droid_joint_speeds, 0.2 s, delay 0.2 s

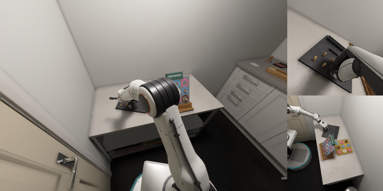R joints -40 36 99 -67 34 81, 624 366 55, 0 -3 -100, 100 -4 0, 0, tips 21 56 177, 34 76 178, 9 74 178, -14 58 86, -30 57 78. Torso joints 529. Base. Head 8 45. Camera 23 169 799, 71 9 -70, 13 -99 0

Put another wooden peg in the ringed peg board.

[0.20, -0.47, 0.28, 0.41, -0.28, -0.47, 1.00, 0.000, 0.000, 0.000, 0.000, 0.000, 0.000, 0.000, 0.000, 0.000, 0.000, 0.000, 0.000, 0.000, 0.000, 0.000, 0.000, 0.000, 0.000, 0.00, 0.00, 0.00]
